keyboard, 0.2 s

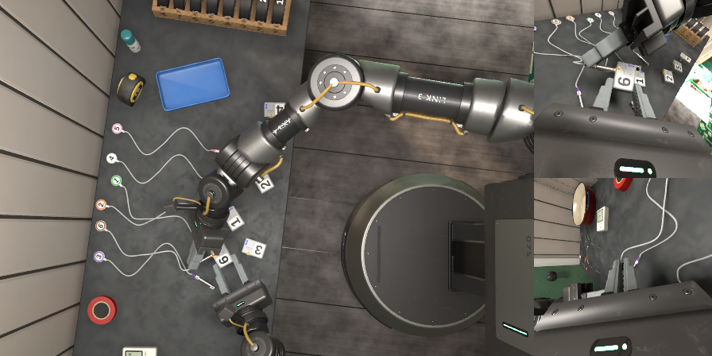R -157 1289 -81, -34 57 -75, -28 69 66, 5. L -84 1291 -88, -38 50 78, 87 -9 49, 34. Base. Camera 1372, 0 100 8, 100 0 0

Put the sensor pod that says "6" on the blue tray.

R> d3 f1 w2 z17 L> x34
